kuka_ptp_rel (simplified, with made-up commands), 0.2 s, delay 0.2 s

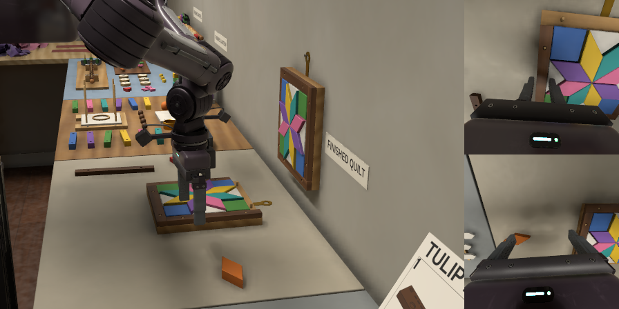R joints 49 62 -84 116 -68 -30 132, 324 -239 113, 1 0 -100, -9 100 0, 110. L joints 60 30 -103 91 -61 -26 -32, 376 103 46, 0 0 -100, 1 -100 0, 30. Torso joints 891. Base. Camera 151 -1359 600, 21 92 -32, 98 -22 1

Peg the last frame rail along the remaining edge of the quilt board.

L: PTP_REL {A1 0.35, A2 0.33, A3 0.27, A4 0.77, A5 -0.66, A6 0.03, A7 0.49}
L: GRIP(28.0)
